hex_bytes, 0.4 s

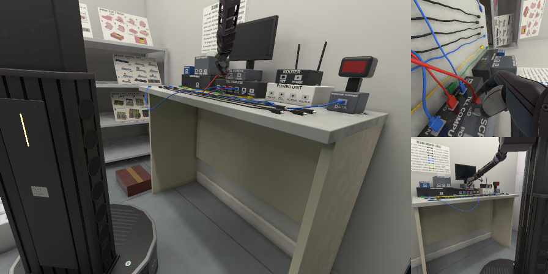R 101 -17 1001, 52 76 38, -59 1 80, 8, tips 13 25 104, 13 55 105, 5 38 53, -9 36 48, -18 35 43. Base. Camera 939, 2 31 95, 100 -6 0

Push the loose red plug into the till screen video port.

7B37F983E7F87F5804FFF7F180D7FB8067F47F7800800800800800800800800800800800800
